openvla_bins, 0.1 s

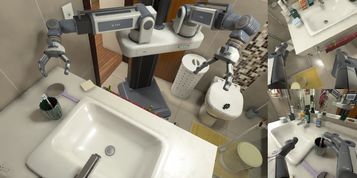R -361 -76 708, 15 94 -29, -97 8 -24, 72, tips 0 -49 146, 12 40 147, -12 40 147. L 337 -45 681, -47 85 25, -58 -51 64, 126, tips 0 75 145, 12 -74 147, -12 -74 147. Camera 1662, 9 -60 -80

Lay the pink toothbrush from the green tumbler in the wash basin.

121 126 134 117 139 135 123 128 130 128 128 126 128 128 126 128 128 128 128 128 128 128 255 128 128 128 128 128 128 128 128 128
